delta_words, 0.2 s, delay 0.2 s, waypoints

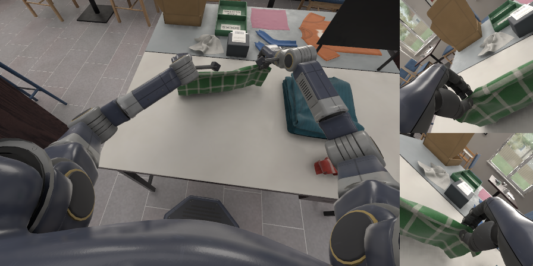R 264 507 599, -4 96 28, -13 -28 95, 0, tips 15 42 123, 21 56 125, 4 55 124, -13 52 122, -28 53 109. L -52 510 556, -4 96 28, 13 28 -95, 0, tips 14 -40 123, 21 -55 126, 4 -56 125, -13 -50 122, -27 -52 109. Base. Head 8 62. Camera 1460, 0 88 47, 100 0 0

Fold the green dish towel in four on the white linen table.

R right 2 down 44 near 21 tipaway 1 ccw 1t502514494i499491497m500498499r500501500l500501500 L right 3 down 43 near 32 tipaway 1 ccw 1 close 1t503483493i499510496m500504498r500500500l500500500 B500501500
